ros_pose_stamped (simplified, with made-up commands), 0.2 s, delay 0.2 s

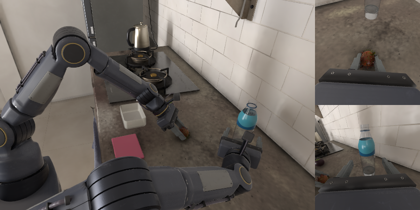R 781 -14 122, 69 71 -14, 71 -70 0, 88. L 653 158 21, 59 -39 -71, -56 -83 -1, 37. Camera 348 -425 586, 26 79 -55, 95 -30 2
right_pose: {position: {x: 0.7810, y: -0.0141, z: 0.1224}, orientation: {x: -0.696, y: -0.293, z: -0.605, w: 0.254}}
right_gripper: {position: 0.0880}
left_pose: {position: {x: 0.6527, y: 0.1581, z: 0.0211}, orientation: {x: 0.884, y: -0.271, z: 0.365, w: 0.108}}
left_gripper: {position: 0.0368}

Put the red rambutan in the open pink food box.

right_pose: {position: {x: 0.7811, y: -0.0144, z: 0.1224}, orientation: {x: -0.696, y: -0.293, z: -0.605, w: 0.254}}
left_pose: {position: {x: 0.6424, y: 0.1697, z: 0.0530}, orientation: {x: 0.887, y: -0.264, z: 0.365, w: 0.105}}
left_gripper: {position: 0.0345}
